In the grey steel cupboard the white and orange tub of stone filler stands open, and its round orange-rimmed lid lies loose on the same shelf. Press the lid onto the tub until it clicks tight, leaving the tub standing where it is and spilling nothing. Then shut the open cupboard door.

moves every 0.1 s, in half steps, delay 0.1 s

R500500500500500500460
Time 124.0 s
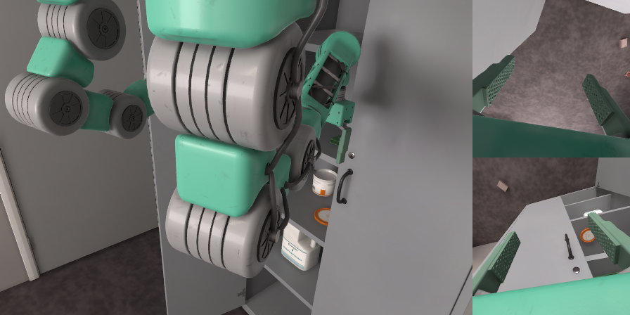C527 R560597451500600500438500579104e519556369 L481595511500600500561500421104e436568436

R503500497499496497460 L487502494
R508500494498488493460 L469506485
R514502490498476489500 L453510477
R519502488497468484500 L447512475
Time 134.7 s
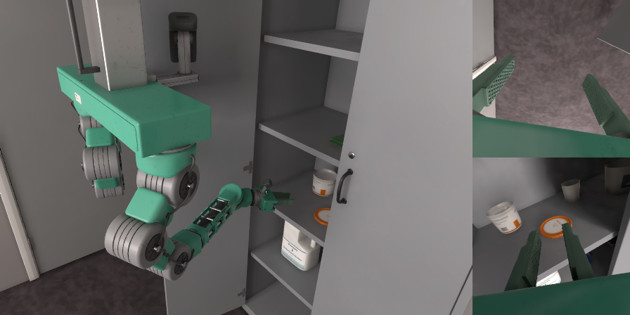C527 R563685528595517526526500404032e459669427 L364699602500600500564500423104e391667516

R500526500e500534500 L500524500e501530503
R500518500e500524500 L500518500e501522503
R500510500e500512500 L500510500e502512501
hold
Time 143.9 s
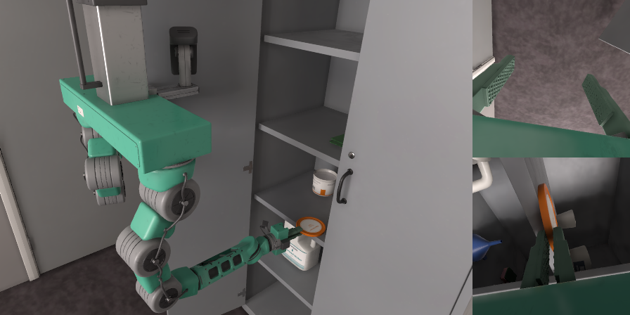C527 R574711520586500550500400500008e452691424 L364704602500600500564500423104e391672516

R512446538497488503500
R521448562496482505500
R526450579494478504500
R526454585494476504500
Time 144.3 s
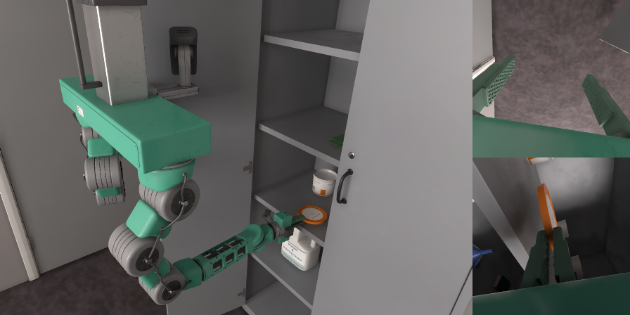C527 R577700529582503558502400502008e458683430 L364704601500600500564500423104e391672516

R526452585494476506500
R525456576496478507500
R520464564496482505500
R515470554496484505500e539456535
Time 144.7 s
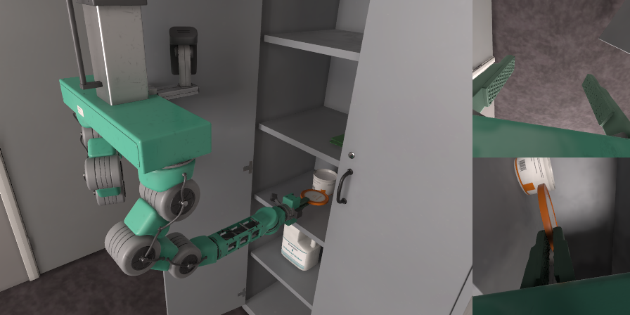C527 R582691545572508569505400506008e469668440 L364704602500600500564500423104e391672516

R515472554496484505500
R526472566496484505500e550474545
R537470583494482506500e565476558
R547470592494486506500e572478567
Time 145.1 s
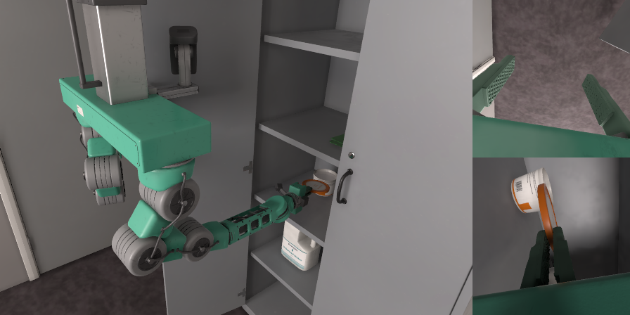C527 R587686557563512577507401509008e479663449 L363704601500600500564500423104e391672516

R553482592492490506500
R555496587494494506500
R554498582494498504500
R547502567494500504500
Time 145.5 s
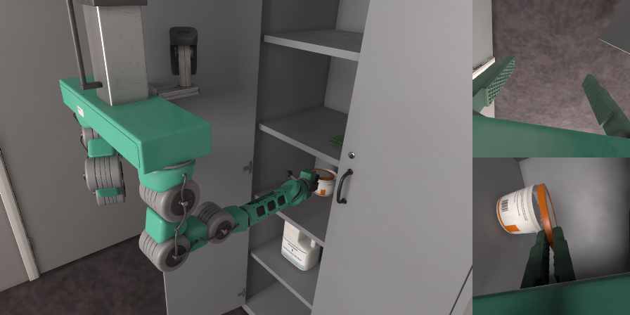C527 R597683576557518580511402514008e494657463 L364704602500600500564500423104e391672516

R536502550
R519504525
R506504508
hold
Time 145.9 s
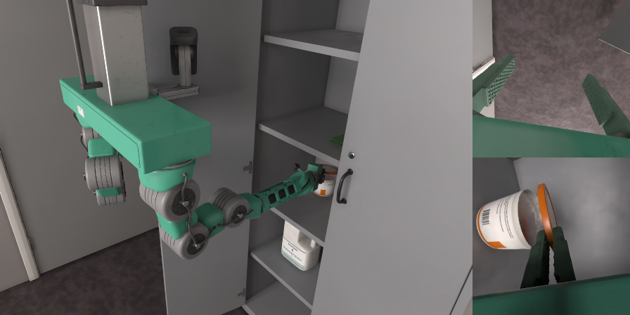C527 R604683584557520580512402516008e500654469 L364704602500600500564500423104e391672516

hold
hold
R508506513497500501500
R514514522e518500521 Le500498500
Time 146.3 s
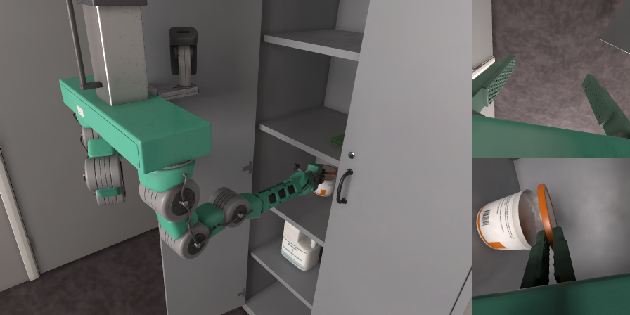C527 R604683584557520580512402516008e501653470 L364704602500600500564500423104e391672516

R512518521497500501500
R507520511
R498518499
R496516492
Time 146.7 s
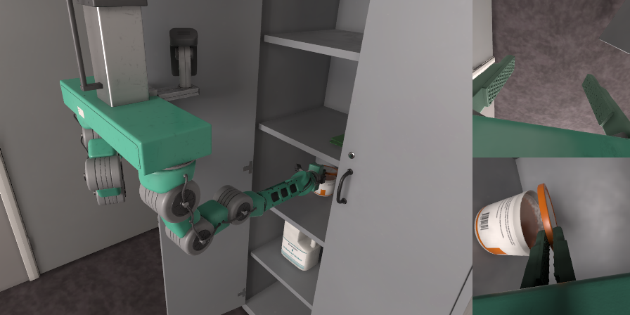C527 R606686588557522579513403518008e503655473 L364704602500600500564500423104e391672516

R494508492503500499500
R495504490503500497500
R494504492503500497500
R494504492503500497510
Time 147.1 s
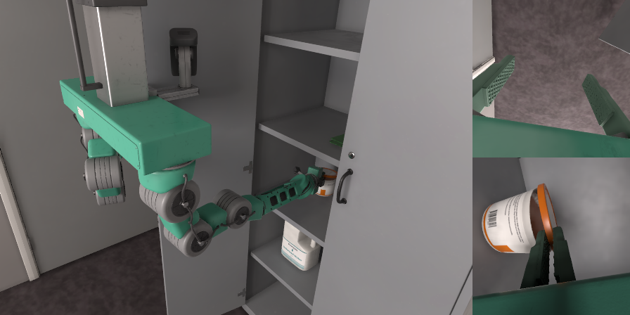C527 R604688586557521580512402517008e501659471 L364704602500600500564500423104e391672516

R496506494505502498507
R496506494
R498504495503500499500
hold
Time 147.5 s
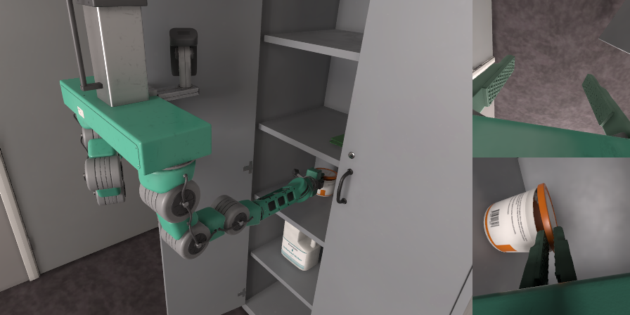C527 R604688585558517580510401514015e500662470 L364704602500600500564500423104e391672516

R498506495
R494506492
R492506491
R491506489
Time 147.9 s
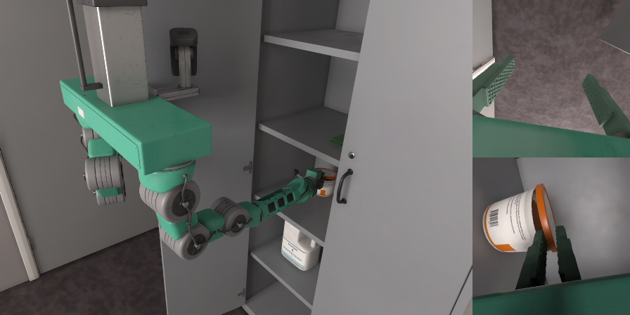C527 R603689584558517580510401513016e499663469 L364704602500600500564500423104e391672516

R493500489
R493500489
R493500489
R491498489
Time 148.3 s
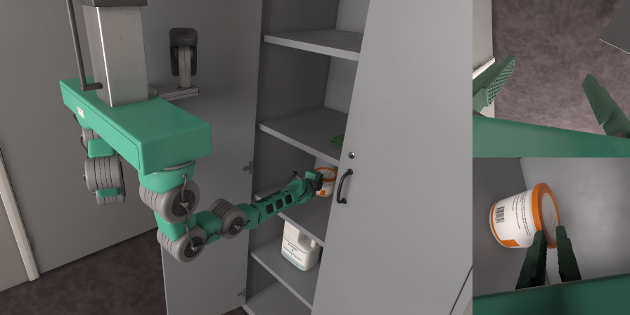C527 R602689582558517580510401514016e497664467 L364704602500600500564500423104e391672516

R496488494
R500480500
R503474503
R501474503
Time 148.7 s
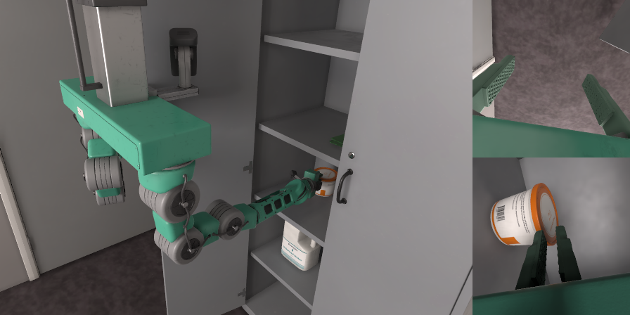C527 R601687581558517580510401514016e496662466 L364704602500600500564500423104e391672516

R499484502
hold
hold
hold
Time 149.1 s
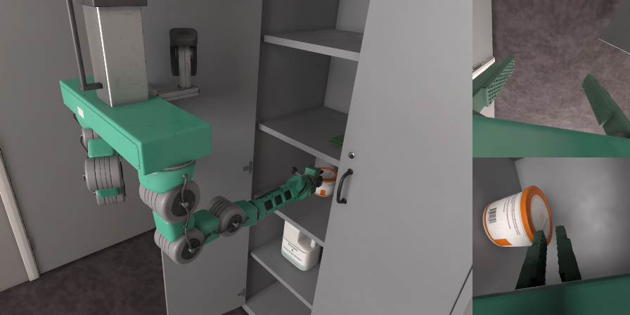C527 R601684581558517580510401514016e496660466 L364704602500600500564500423104e391672516

R500508500506500496507
R499516497511500491500
R498528495514500490500
R497526497514500490500
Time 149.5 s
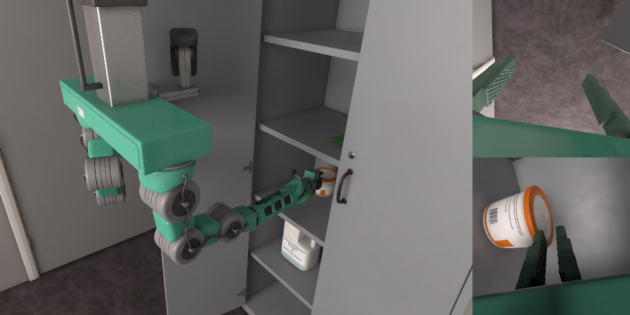C527 R601687581558510581506400508016e496670465 L364704602500600500564500423104e391672516

R501530503511500491500
R504526506511500491500
R508520509508500494500e508528507
R508512509
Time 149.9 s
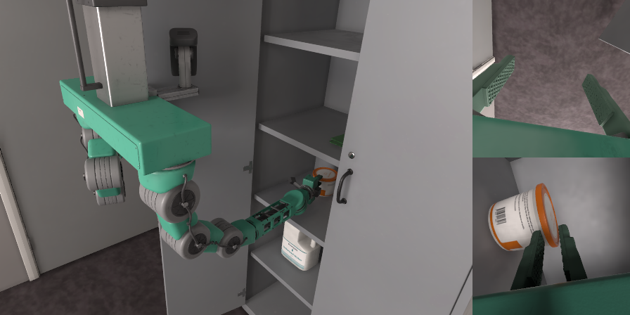C527 R601692582558500581500400500023e496682466 L364704602500600500564500423104e391672516

R509504511
R509506511500500500477
R507502511
R504502508
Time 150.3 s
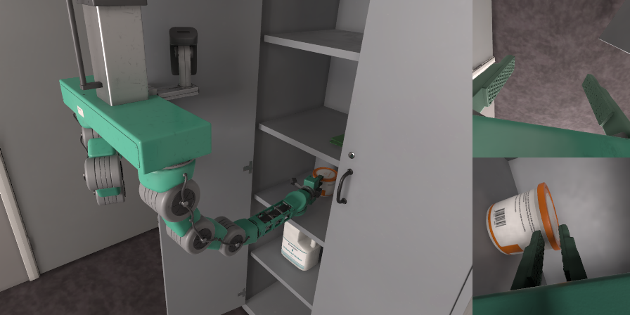C527 R603692584558500581500400500022e498681468 L364704602500600500564500423104e391672516

hold
hold
hold
hold
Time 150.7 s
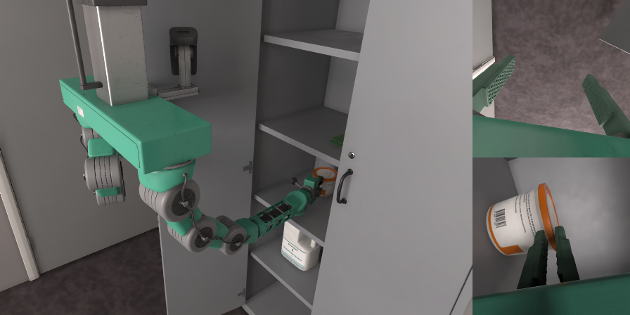C527 R603692585558500581500400500009e498680468 L364704602500600500564500423104e391672516

hold
hold
hold
R500490500
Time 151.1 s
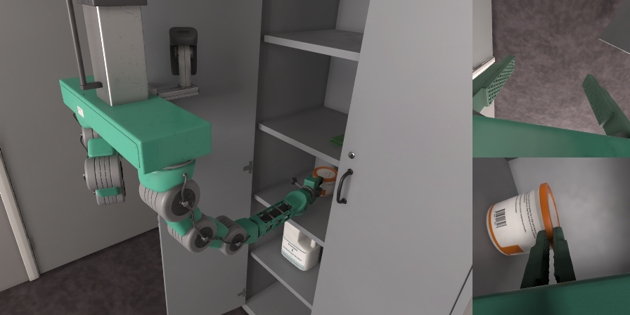C527 R603692585558500581500400500008e499680468 L364704602500600500564500423104e391672516

R500478500
R500472500497500501500
R500472500497500503500
R500478500492500506500
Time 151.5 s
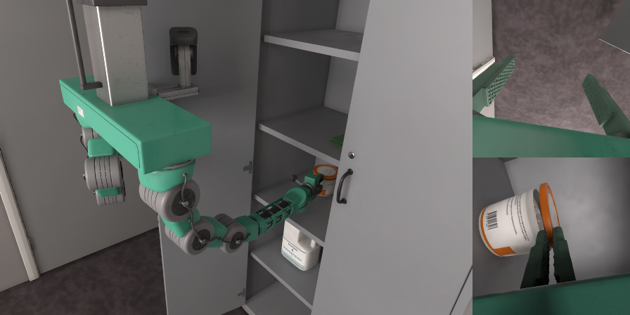C527 R603688585558501581501400501008e498677468 L364704602500600500564500423104e391672516

R497482497489500509500
R496482494483500511500
R496484492483500511500
R498482495485500512500e502426501 Le500502500
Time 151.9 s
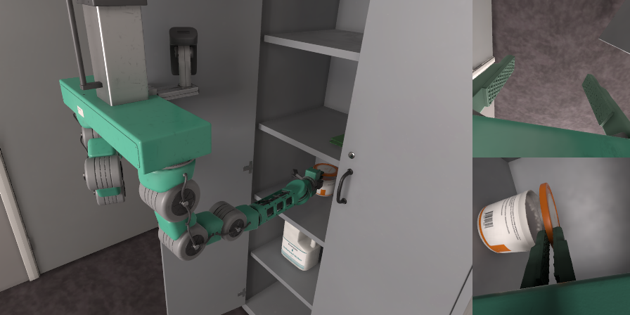C527 R602684584558513580508401511008e498661468 L364704601500600500564500423104e391672516

R499488496488500511500
R499492497492500506500
hold
hold
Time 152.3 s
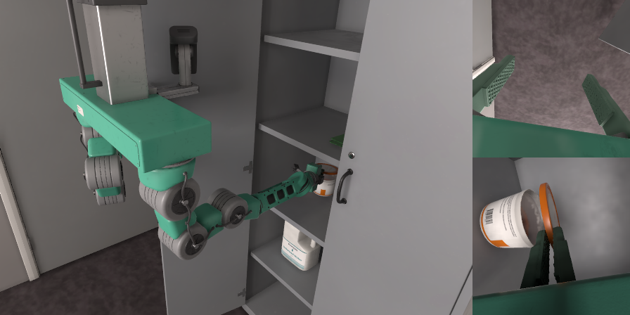C527 R602683583557521579512402517008e499654468 L364704602500600500564500423104e391672516

hold
hold
hold
R511504512494500504500e513494513
R518512523489500507500e525488526
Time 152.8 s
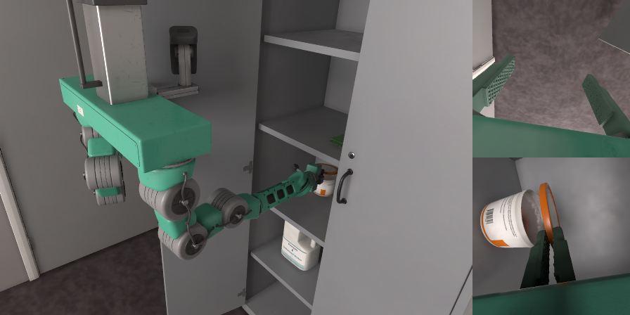C527 R603683584557522579513402518008e499653469 L364704601500600500564500423104e391672516

R517516525490500505500e523490525
R510522514494500504500e514502515 Le500500500
R500524500e503514503 Le500496500
R494520492
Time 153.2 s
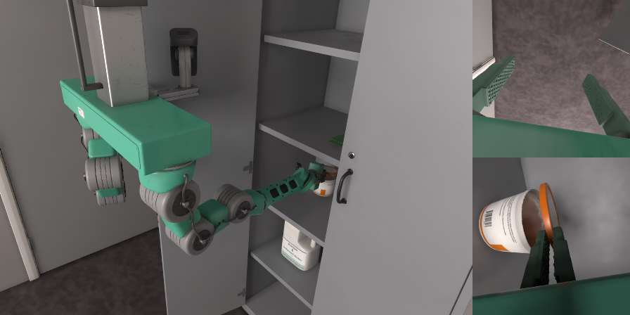C527 R605687587556528578516404523008e503654473 L364704602500600500564500423104e391672516

R494512492501500498500
R494506492503500497500
R494504492505500498500
R494504492505500498510
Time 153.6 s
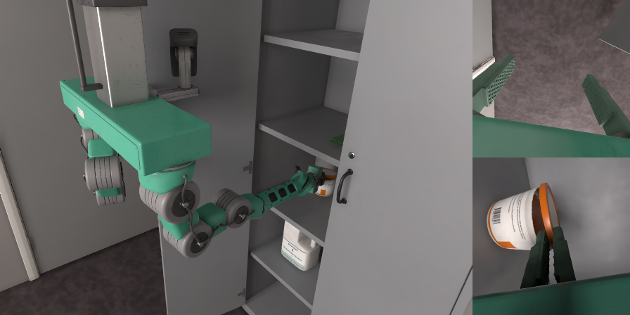C527 R604689585556525579515403521008e501657471 L364704602500600500564500423104e391672516

R496506494503500497507
R498504495503500497500
hold
R499502497
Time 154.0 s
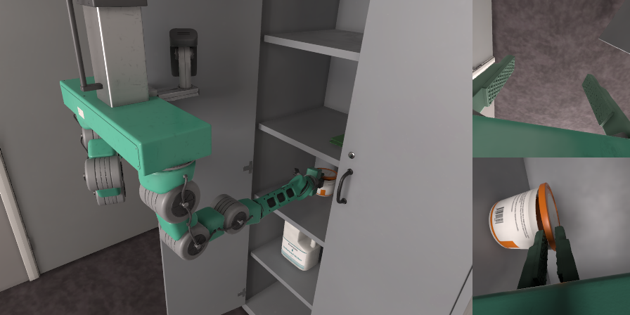C527 R603690584557523579513403519016e500661469 L364704602500600500564500423104e391672516

R499500497
R496498494
R494498492
R492500491
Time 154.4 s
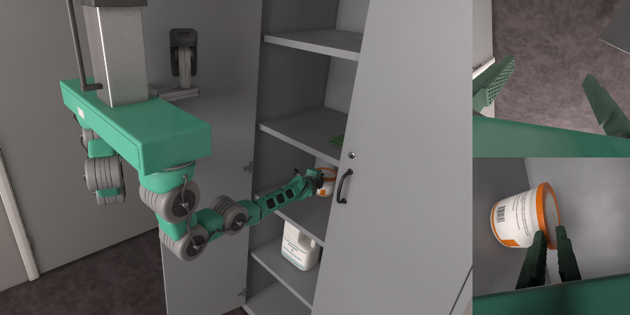C527 R602689583557523579513403519016e499661468 L364704602500600500564500423104e391672516

R492500491
R493500489
R492500487
R491500489
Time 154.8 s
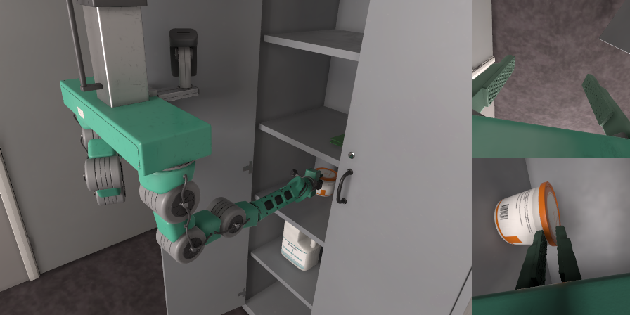C527 R601689581557523579513403519016e497662466 L364704602500600500564500423104e391672516

R495490496503500499500
R501480503505500498500
R506470508506500496500
R506472506506500496500
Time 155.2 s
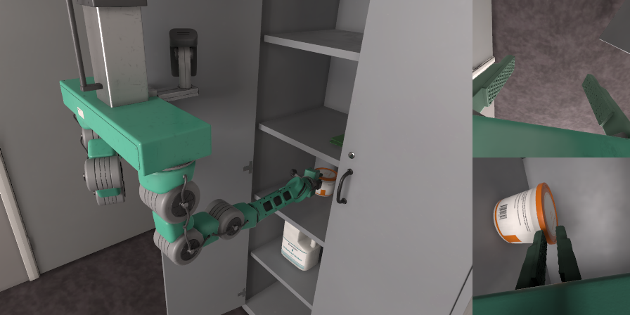C527 R601686581557520580511402516016e496663466 L364704602500600500564500423104e391672516

R502484505
R500496500503500499500
R500498500
hold
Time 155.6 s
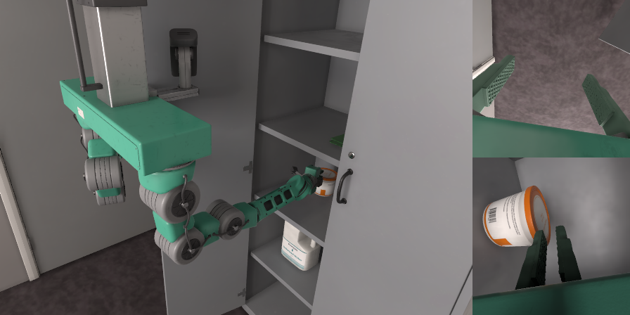C527 R601684581557517580510402514016e496663466 L364704602500600500564500423104e391672516

hold
hold
R500512500506500496507
R498522499511500491500
